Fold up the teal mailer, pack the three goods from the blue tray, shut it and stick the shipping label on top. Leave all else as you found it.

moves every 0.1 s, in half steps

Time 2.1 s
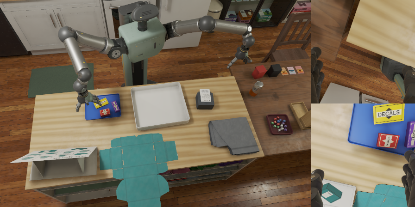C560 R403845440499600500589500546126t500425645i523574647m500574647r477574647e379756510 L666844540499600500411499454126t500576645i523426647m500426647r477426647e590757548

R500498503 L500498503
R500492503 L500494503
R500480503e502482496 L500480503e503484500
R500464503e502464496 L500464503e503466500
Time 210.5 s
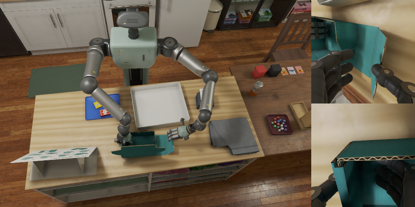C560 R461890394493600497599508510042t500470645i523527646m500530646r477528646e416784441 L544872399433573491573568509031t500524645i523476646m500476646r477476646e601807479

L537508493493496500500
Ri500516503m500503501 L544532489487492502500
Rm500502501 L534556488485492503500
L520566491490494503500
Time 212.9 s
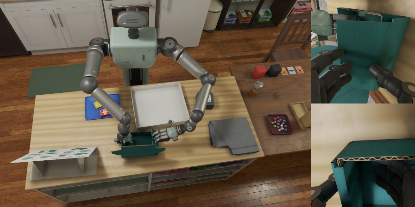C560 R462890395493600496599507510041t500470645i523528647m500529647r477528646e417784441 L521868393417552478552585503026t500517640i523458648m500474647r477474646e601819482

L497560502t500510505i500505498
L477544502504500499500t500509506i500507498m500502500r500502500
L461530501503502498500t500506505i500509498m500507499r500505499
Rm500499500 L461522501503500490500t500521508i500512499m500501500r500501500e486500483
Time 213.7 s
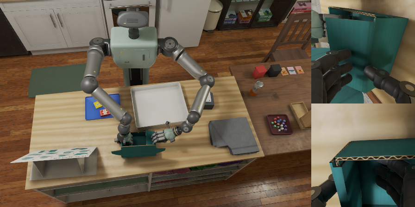C560 R462890394493600496599507510040t500470645i523528647m500528647r477528646e417785441 L517872393420555478556583504019t500511637i523473647m500475646r477475646e598820480

Lt500539510i500504500
L487526502t500542509
Lt500544508
Rm500499499 Lt500545507
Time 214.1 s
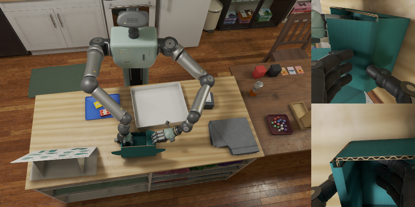C560 R462890395493600496599508510040t500470645i523528647m500528647r477528646e417785441 L517871393420555478556583504022t500515640i523476647m500475646r477475646e598819480

Ri500518503 Lt500546506
Lt500546505
Rm500501500 Lt500547504i500499500
Lt500547504
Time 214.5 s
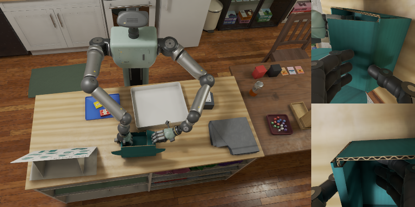C560 R462890395493600496599507510039t500470645i523529647m500527646r477528646e417785441 L516871393420555478556583504025t500517640i523477647m500475646r477475646e598819480

Ri500517503 Lt500547504i500498500
hold
Li500498500
Ri500516503
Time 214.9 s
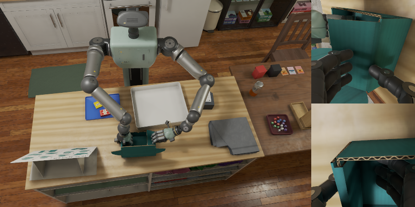C560 R462890395493600496599507510040t500470645i523529647m500527646r477528646e417785441 L516870393420555478556583504026t500518640i523475646m500475646r477475646e598819479

hold
hold
L491536501503500490500t500547503i500497500m500498500r500498500
L494534502503500480500t500549502i500495500m500496500r500496500
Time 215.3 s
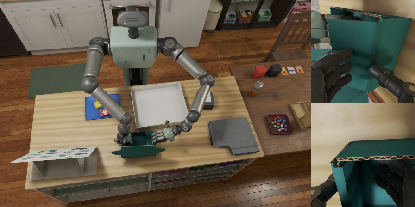C560 R462890395493600496599507510040t500470645i523529647m500527646r477528646e417785441 L516870393422558478559581504028t500519640i523473646m500474646r477474646e598818479

Ri500515503 L497532502504500478500i500494500
L500532503505500477500
L504534502505498477500t500546502
L507534503504498478500t500524506i500500501m500502500r500501500
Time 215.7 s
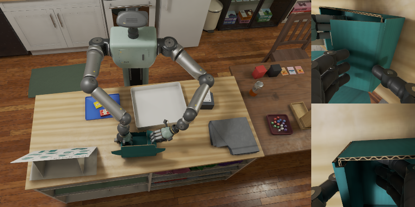C560 R461890394493600497599507510040t500470645i523530647m500527646r477528646e417785441 L516869393432570479571570505035t500524641i523469646m500471647r477471646e596814476

Ri500513503 L502536503502500489500t500508505i500504500m500504500r500504500
L494538502501500502500t500504504
L494538502501500509500t500507504i500505500
Ri500513503 L494530502501500509500t500509505i500502500m500502500r500501500
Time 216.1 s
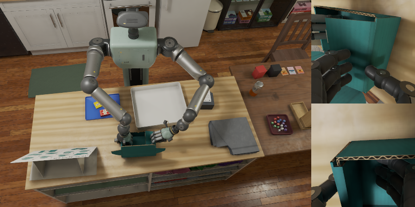C560 R462890394493600497599507510040t500470645i523529646m500527646r477528646e417785441 L516872393431569479570572505019t500511638i523471647m500475646r477475646e596814476

L492528503501500509500t500506504i500506499m500505499r500504499
L490526503500500507500t500506505i500507499m500506499r500505499
L487524502499500506500t500510506i500506499m500503499r500503500
Lt500514507m500499500
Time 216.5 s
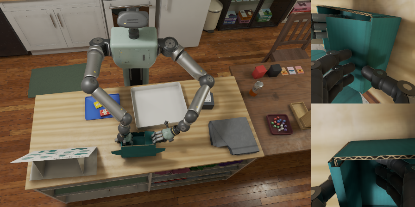C560 R462890395493600497599508510040t500470645i523527646m500527646r477528646e417785441 L517873393427565479566575505010t500507636i523473646m500479646r477478646e597817477

Ri500515504 Lt500516508i500503500r500499501
Lt500517508m500498501
Lt500517508i500502500m500498501r500498500
Lt500518508i500501500
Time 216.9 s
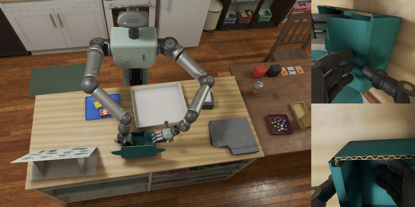C560 R462890395493600497599507510040t500470645i523527647m500527646r477528646e417785441 L517873392427565478566575505013t500508636i523474646m500477647r477477646e597817477

hold
Ri500515503 Lm500499500
Lt500518508
hold
Ri500516503
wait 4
Lr500499500
hold
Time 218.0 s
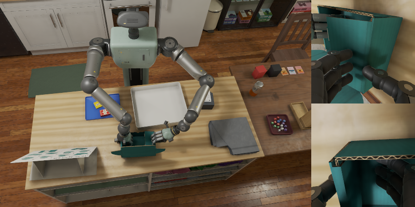C560 R462890395493600497599507510040t500470645i523528647m500527646r477528646e417785441 L516873392427565478566575505015t500508637i523474646m500476647r477476646e597817477

L488520504503502493500t500519508i500499500m500498500r500498500
L492518503502502486500t500523508i500496500m500495500r500495500
L495516503503500483500t500527508i500492500m500491500r500492500
L498514504503500480500t500527508m500492500r500492500
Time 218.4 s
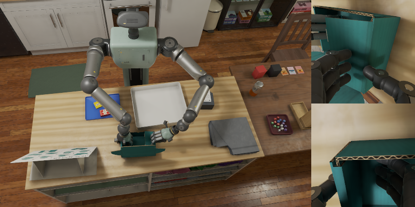C560 R461890394493600497599507510040t500470645i523528647m500527646r477528646e417785441 L516873392432570479571571505021t500510637i523471646m500471647r477471646e596815475

L503514505503500480500t500532508i500493500
L508516504503500480500t500536508i500495500
L511516505503500480500t500539508i500496501
L508518504503500480500t500538507i500501501m500503500r500503500
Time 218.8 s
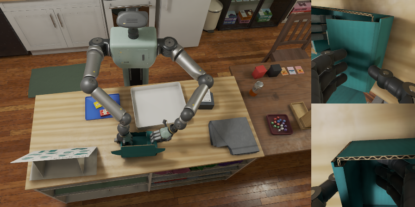C560 R461890394493600497599507510040t500470645i523529647m500527646r477528646e417785441 L517871393441578480579561506035t500519640i523465646m500466647r477466646e594810472

L501526504503500493500t500540505i500500501m500501500r500501500
Ri500514502 L491538501500500514500t500532505i500499501r500500501
L487544502501500522500t500507504i500502500m500503500r500502500
L481546501501500519500t500501503i500505500m500505500r500505500
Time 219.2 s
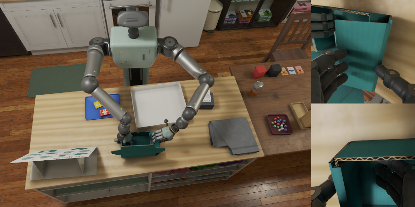C560 R462890395492600496599508510040t500470645i523527646m500527646r477528646e417785441 L519870393438576479577564506041t500527642i523465647m500468647r477467647e595811474

L477546502502502513500t500501504m500505500
L480538502501500512500t500509506i500506500m500505500r500505500
L488530504500500510500i500506500r500504500
Ri500515503 L491528504500500510500
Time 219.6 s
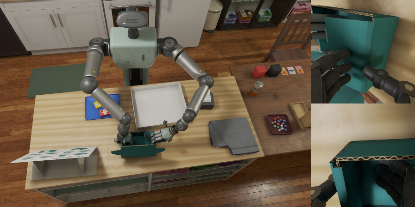C560 R462890395493600497599507510041t500470645i523528646m500528646r477528646e417785441 L516873392432570479571570505017t500509637i523470647m500474647r477473646e596815475

Ri500515504 L488528504500500507500t500514507i500503499m500502499
Ri500515504m500500501 Lt500509506i500506498m500506499r500505499
Lt500509506i500507498
Lt500513507i500505499m500503499r500502499
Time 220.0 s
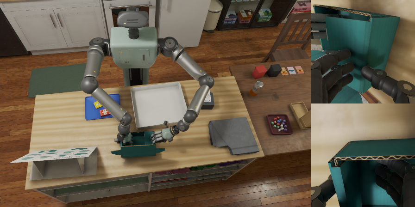C560 R462890395493600497599508510040t500470645i523527646m500527647r477528646e417785441 L517874392430568479568573505010t500506635i523472646m500478646r477477646e596816476

Lt500516508i500503500m500499500r500499500
Lt500517509
Lt500518509i500501500m500498501r500498501
Lt500519509m500498501
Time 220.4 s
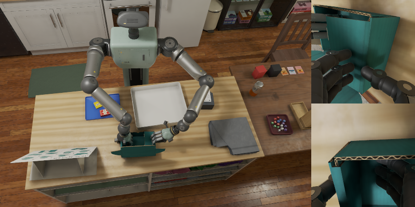C560 R462890395493600497599508510040t500470645i523527646m500527647r477528646e417785441 L517874392430568478568573505010t500506635i523473646m500478646r477477646e596816476

hold
Ri500516504 Lr500499500
Rm500501500 Lt500520509m500499500
hold
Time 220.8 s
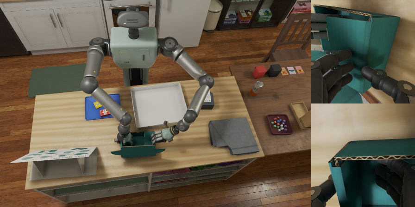C560 R462890395493600497599507510040t500470645i523527647m500527647r477528646e417785441 L516874392429568478568573505012t500506636i523473646m500477647r477475646e596816476

Ri500517503 Lm500499500r500499500
hold
Li500499500
L488518504503502493500t500518508i500500501
L486508505503502483500t500517508i500501500r500501500
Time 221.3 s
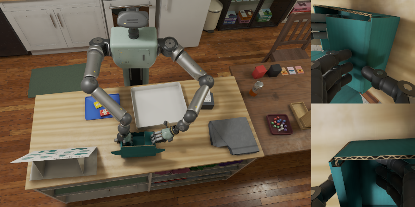C560 R462890395493600497599507510041t500470645i523527647m500528647r477528646e417785441 L516873392430569479569572505014t500507636i523473646m500476647r477475646e596816476

L485500503503500476500t500516508i500504500m500501500r500502500
L488494504504500475500i500504500
Ri500517503m500499500 L492490503504500475500t500516508i500503501r500502500
L494486502503500473500t500517507i500502501m500501500e474462470
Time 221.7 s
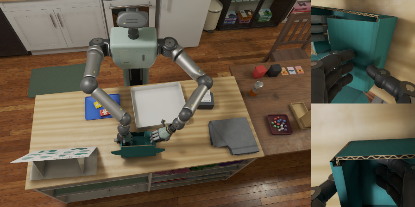C560 R461890394493600497599507510041t500470645i523528647m500528647r477528646e416784441 L515871392443580481581559506022t500516641i523478646m500476646r477477646e592810471

L500488503501500474500t500520505i500497501m500497500r500497500e476462473
L504496502501500474500t500522503i500492501m500495500r500495500
L503500500503500476500t500508500i500492500
L503502500501500477500t500499499i500494500
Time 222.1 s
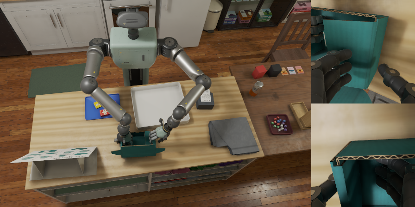C560 R461890394493600497599507510040t500470645i523528647m500528647r477528646e416784441 L515870393459589482590543507045t500536646i523472647m500473647r477473646e587803466

L503506500t500497499i500495500m500497500r500497500
Ri500516503 L503512500501500504500t500497499i500496500
L503518500500500517500i500498500
L503518500497500524500
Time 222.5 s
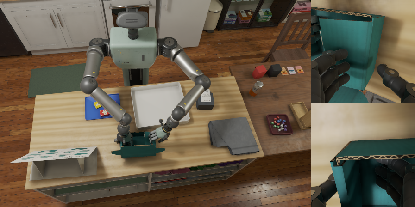C560 R461890394493600497599507510040t500470645i523528647m500528647r477528646e417784441 L516872393458589482590544507044t500532645i523467647m500470647r477470646e588804466

L501518502497500524500i500501500
Ri500516503 L501520502497500524500i500502500
Rm500501500 L501518502497500520500i500504500
hold
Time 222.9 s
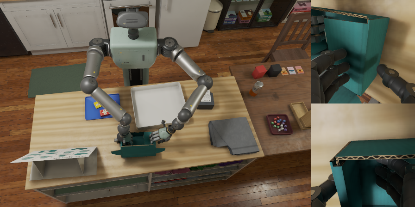C560 R462890394493600497599507510040t500470645i523528647m500527647r477528646e417784441 L516875393444580481581558506044t500532645i523465647m500470647r477470646e593811472

L498504501500500503500i500506500
Li500507500
Ri500515503 Li500507500
L500502500i500508499
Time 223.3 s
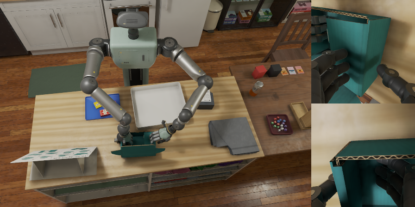C560 R462890394493600497599507510040t500470645i523528647m500528647r477528646e417784441 L516875393443580481580559506044t500532645i523466647m500470647r477470646e593811472

Li500508499
Li500508499
hold
Li500507499
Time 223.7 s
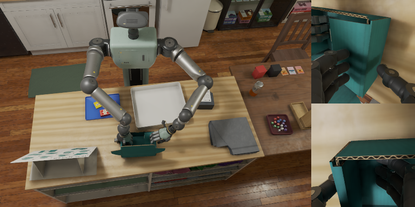C560 R462890394493600497599507510040t500470645i523528646m500528647r477528646e417784441 L516875393443580481580559506044t500532645i523469647m500470647r477470646e593811472

hold
hold
hold
hold
